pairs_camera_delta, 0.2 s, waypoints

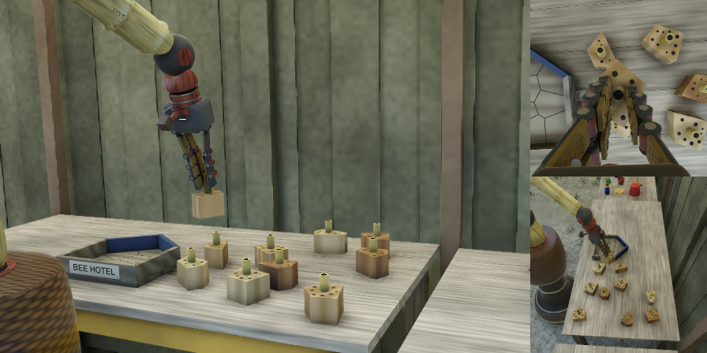R -130 3 1326, 18 88 43, 89 4 -46, 15. Camera 416, -3 -99 -15

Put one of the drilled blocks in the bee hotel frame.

position x=-34 y=-2 z=+35 rotation rx=-0.6 ry=-15.9 rz=-1.8 grip=-15
